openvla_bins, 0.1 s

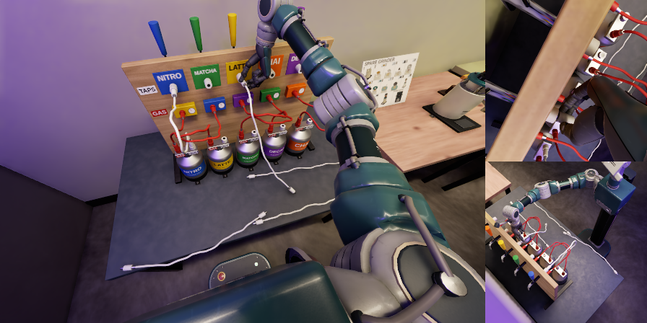R 6 -301 603, -75 44 49, 65 35 67, 11, tips 8 35 123, 20 60 125, 7 62 125, -10 43 56, -22 42 51. Base. Head -16 56. Camera 720, 0 -56 -83

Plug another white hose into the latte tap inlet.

128 128 128 128 128 128 0 128 128 128 128 128 128 128 128 128 128 128 128 128 128 128 128 128 128 128 128
